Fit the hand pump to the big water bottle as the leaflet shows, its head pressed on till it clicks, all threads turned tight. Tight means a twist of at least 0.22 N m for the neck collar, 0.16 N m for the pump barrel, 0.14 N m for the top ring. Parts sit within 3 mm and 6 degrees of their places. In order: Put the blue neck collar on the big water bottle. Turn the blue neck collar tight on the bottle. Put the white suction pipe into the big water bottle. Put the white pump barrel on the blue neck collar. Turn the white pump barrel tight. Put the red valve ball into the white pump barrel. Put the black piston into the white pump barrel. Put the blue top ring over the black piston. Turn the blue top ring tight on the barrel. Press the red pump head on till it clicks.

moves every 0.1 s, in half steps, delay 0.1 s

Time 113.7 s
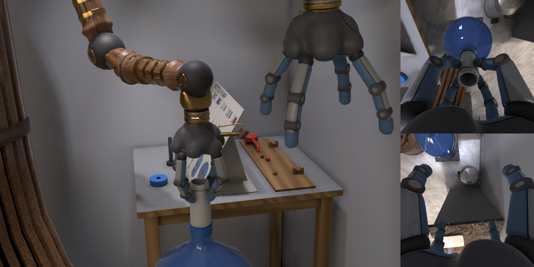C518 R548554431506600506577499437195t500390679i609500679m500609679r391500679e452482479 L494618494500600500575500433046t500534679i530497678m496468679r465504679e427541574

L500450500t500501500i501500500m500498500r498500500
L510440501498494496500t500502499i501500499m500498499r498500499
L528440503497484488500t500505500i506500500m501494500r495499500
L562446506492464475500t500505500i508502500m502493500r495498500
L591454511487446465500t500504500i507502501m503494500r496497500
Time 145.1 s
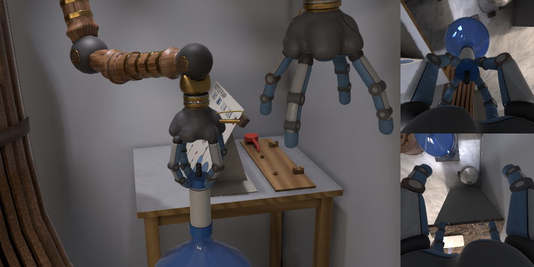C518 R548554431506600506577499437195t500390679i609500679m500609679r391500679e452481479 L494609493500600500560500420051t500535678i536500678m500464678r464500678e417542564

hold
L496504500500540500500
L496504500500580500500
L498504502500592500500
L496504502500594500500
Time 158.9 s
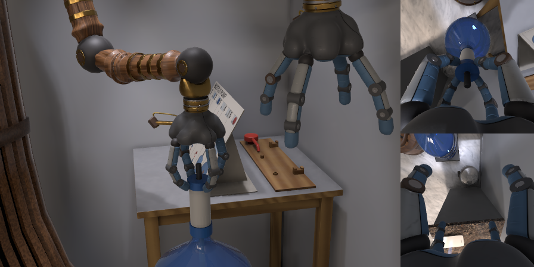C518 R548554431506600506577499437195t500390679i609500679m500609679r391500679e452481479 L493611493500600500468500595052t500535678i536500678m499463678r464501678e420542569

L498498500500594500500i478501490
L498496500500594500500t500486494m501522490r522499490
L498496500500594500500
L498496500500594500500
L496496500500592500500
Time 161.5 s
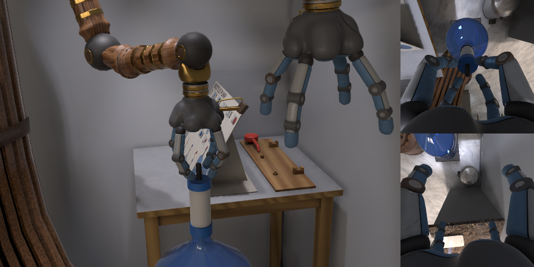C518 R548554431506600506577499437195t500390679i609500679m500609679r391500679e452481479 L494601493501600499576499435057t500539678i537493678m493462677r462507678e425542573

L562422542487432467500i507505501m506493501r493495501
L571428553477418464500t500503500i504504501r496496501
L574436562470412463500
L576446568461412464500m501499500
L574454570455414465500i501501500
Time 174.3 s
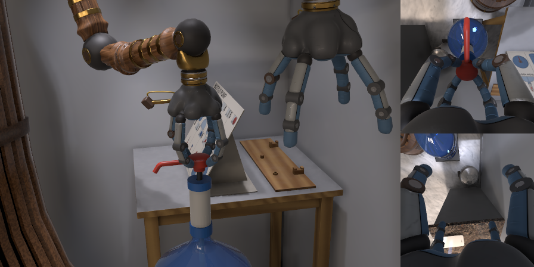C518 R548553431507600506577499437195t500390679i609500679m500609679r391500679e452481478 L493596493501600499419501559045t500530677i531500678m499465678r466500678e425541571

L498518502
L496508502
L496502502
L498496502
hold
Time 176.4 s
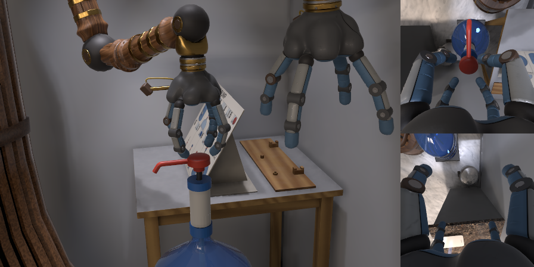C518 R548554431506600506577499437195t500390679i609500679m500609679r391500679e452481479 L492585492501599489419508558073t500546678i547500679m500453679r453500679e421543573

L483458486456500496500
L482466482454502497500
L480470478454502497500
L477474472452500495500
L471476465454500495500
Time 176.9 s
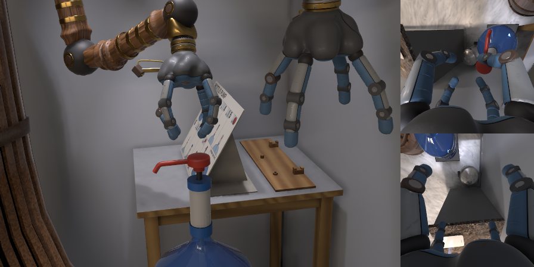C518 R548554431506600506577499437195t500390679i609500679m500609679r391500679e452481479 L488575485505585448420535550074t500546679i547500679m500453679r453500679e403546580

L468478461462500496500
L466480456470500497500
L471488463482500498500
L478492474492500499500
L487496485
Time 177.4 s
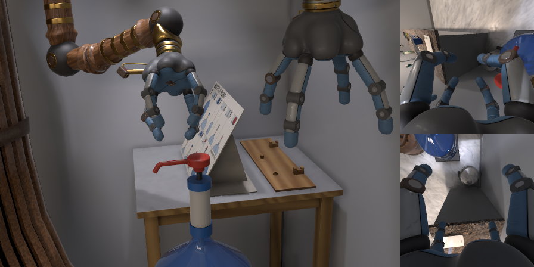C518 R548554431506600506577499437195t500390679i609500679m500609679r391500679e452481479 L481570474507571430421547540073t500546679i547500679m500453679r453500679e394547582

L494498495
hold
hold
hold
hold
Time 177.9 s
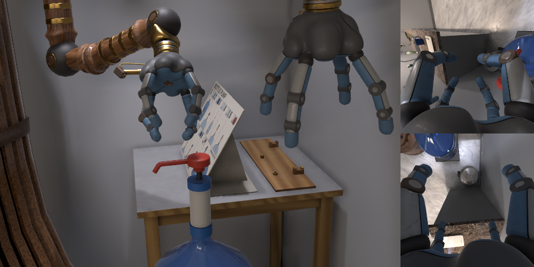C518 R548554431506600506577499437195t500390679i609500679m500609679r391500679e452481479 L480570473507571430421547540073t500546679i547500679m500453679r453500679e393547582

hold
hold
hold
hold
hold
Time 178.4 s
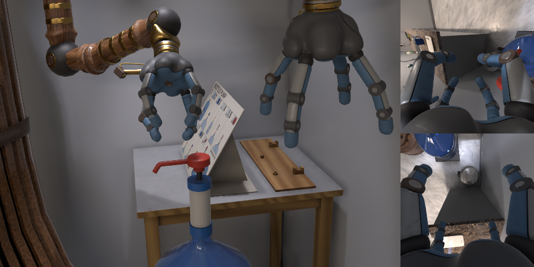C518 R548554431506600506577499437195t500390679i609500679m500609679r391500679e452481479 L480570473507571430421547540073t500546679i547500679m500453679r453500679e393547582

done
